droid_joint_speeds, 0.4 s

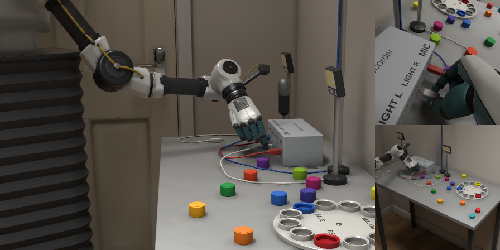R joints 23 23 58 -22 -78 122, 469 -563 861, 33 -19 -92, -48 -88 1, 2, tips 16 35 125, 17 58 125, 7 45 63, -10 43 56, -22 42 51. Torso joints 436. Base. Camera -394 -1654 1202, 49 85 -20, 86 -51 -3

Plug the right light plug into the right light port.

[0.10, -0.02, -0.14, -0.03, 0.02, 0.03, 1.00, 0.000, 0.000, 0.000, 0.000, 0.000, 0.000, 0.000, 0.000, 0.000, 0.000, 0.000, 0.000, 0.000, 0.000, 0.000, 0.000, 0.000, 0.000, 0.000]
